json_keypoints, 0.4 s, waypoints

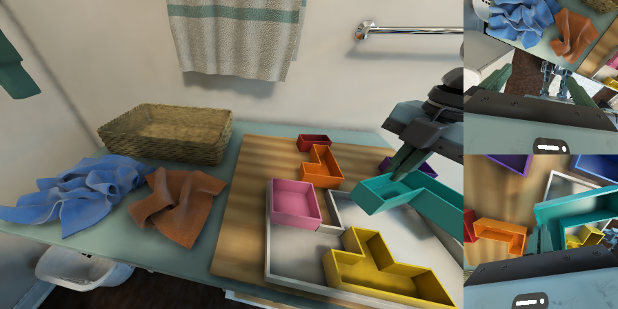R 465 -315 112, 0 0 -100, -96 -29 0, 2. L 414 264 287, 0 0 -100, 0 -100 0, 110. Base. Camera 257 0 327, 78 0 -63, 0 -100 0
{"right": {"points": [465.8, -315.0, 232.3, 476.0, -311.6, 112.3, 454.6, -318.2, 112.4]}, "left": {"points": [413.9, 263.6, 406.9, 414.1, 198.5, 287.0, 413.9, 328.5, 286.9]}, "base": [0.0, 0.0, 0.000]}

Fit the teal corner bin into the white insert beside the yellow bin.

{"right": {"points": [455.9, -350.9, 231.1, 465.1, -351.0, 111.0, 444.9, -349.6, 111.2]}, "left": {"points": [413.8, 263.8, 406.8, 414.0, 198.7, 286.8, 413.8, 328.7, 286.7]}, "base": [-0.1, 0.0, 0.000]}
